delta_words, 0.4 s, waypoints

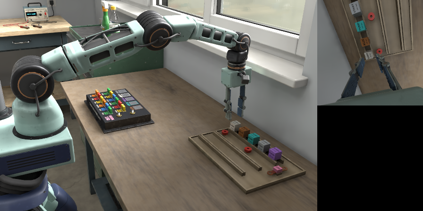R 295 548 1144, 6 100 2, -91 6 -42, 43. Base. Camera 645, 0 41 91, 100 0 0

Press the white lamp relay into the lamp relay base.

R right 8 down 8 near 1 tipright 1
